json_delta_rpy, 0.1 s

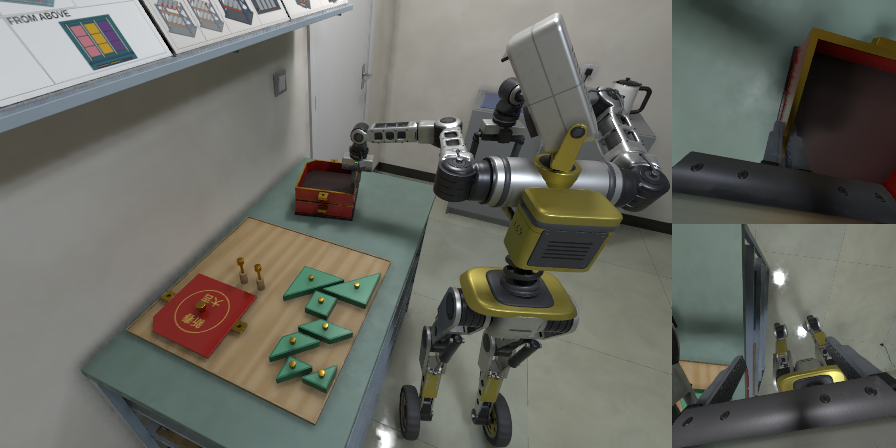R 275 53 1153, 0 0 -100, 0 -100 0, 110. L 432 464 946, 3 3 -100, 9 100 4, 6. Base. Camera -727 479 1664, 78 4 -62, 6 -100 2

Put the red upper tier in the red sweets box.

{"left": {"position": {"x": 0.0, "y": -0.2, "z": -1.0}, "rotation": {"roll": -0.1, "pitch": 0.6, "yaw": -0.1}, "grip": 0.00}}
